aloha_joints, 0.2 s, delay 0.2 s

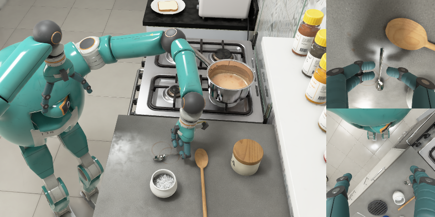R joints 140 39 -53 101 -54 111 -163, 304 16 265, 0 0 -100, 0 100 0, 126, tips 0 -75 146, 12 74 147, -12 74 147. L joints 118 76 -92 86 -66 82 10, 552 276 23, -7 -15 -99, 92 -39 0, 22, tips 0 20 130, 12 -18 130, -12 -19 130. Torso joints 396. Camera 1072 -228 994, -53 44 -72, 64 77 0
[2.064, 1.320, -1.600, 1.508, -1.150, 1.423, 0.179, 0.17, 0.000, 0.020, 0.130, 0.012, -0.018, 0.130, -0.012, -0.019, 0.130, 2.451, 0.681, -0.916, 1.769, -0.944, 1.929, -2.849, 1.00, 0.000, -0.075, 0.146, 0.012, 0.074, 0.147, -0.012, 0.074, 0.147, 0.396]

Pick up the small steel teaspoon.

[2.030, 1.315, -1.605, 1.520, -1.166, 1.383, 0.183, 0.17, 0.000, 0.020, 0.130, 0.012, -0.019, 0.130, -0.012, -0.019, 0.130, 2.451, 0.681, -0.916, 1.769, -0.944, 1.929, -2.849, 1.00, 0.000, -0.075, 0.146, 0.012, 0.074, 0.147, -0.012, 0.074, 0.147, 0.396]
